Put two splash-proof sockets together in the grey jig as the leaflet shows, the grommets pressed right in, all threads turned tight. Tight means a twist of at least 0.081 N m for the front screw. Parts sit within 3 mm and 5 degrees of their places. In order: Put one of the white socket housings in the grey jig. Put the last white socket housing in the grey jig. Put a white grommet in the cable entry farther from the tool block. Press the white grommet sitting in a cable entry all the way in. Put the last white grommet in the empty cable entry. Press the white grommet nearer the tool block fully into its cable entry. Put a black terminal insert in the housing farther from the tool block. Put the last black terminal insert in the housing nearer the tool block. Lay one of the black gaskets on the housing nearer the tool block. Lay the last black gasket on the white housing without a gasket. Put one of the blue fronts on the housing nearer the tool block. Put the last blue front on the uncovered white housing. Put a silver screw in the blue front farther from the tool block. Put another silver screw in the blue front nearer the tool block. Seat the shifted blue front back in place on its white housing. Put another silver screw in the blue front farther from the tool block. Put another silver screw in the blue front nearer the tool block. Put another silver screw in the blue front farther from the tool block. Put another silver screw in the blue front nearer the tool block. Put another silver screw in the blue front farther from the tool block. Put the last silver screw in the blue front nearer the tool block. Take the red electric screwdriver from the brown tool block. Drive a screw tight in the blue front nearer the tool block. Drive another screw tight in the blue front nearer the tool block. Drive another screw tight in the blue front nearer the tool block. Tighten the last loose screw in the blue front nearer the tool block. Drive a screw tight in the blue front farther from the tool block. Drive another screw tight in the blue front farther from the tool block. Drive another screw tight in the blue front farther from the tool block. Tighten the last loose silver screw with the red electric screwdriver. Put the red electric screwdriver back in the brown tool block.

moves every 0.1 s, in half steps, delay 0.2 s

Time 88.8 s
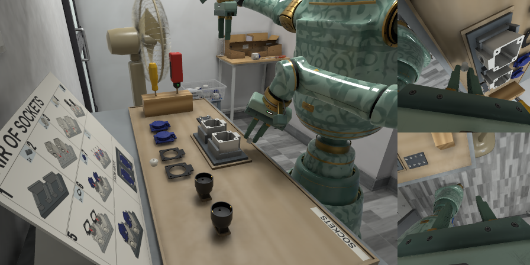C526 R524531522501600500469500595054e549490588 L535586414460590519417456534017e601541347

L497488494442534539500
L499488494439532535500
L499488494437530532500
L497488494434526530500
L497488492432524528500
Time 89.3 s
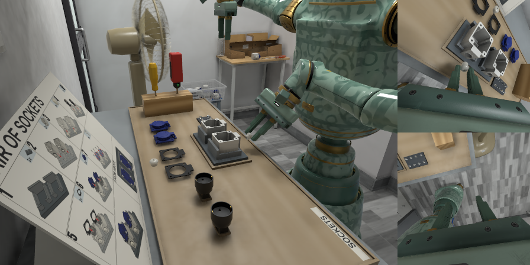C526 R524531522501600500469500595054e549490588 L534583412433574492450464579017e598545350

L495490493436520526500
L489498494453514519500
L485506495471508509500
L489508494487504504500
hold
